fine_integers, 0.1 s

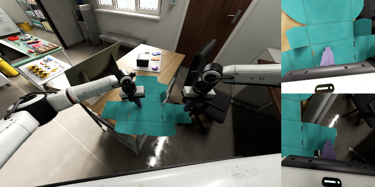R 398 -309 854, 0 0 -100, -18 -98 0, 0. L 485 -45 817, 7 -28 -96, -19 -95 26, 0. Base. Head -7 50. Camera 146 -10 1333, 64 -8 -76, -12 -99 0
39774,-30942,85399,31287,-2803,29,0,48494,-4466,81696,28537,-2630,1431,0,0,0,0,-1209,8692

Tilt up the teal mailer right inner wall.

39820,-30924,85429,31281,-2804,18,0,48897,-2006,81199,28619,-2580,1396,11,2,2,1,-1209,8689
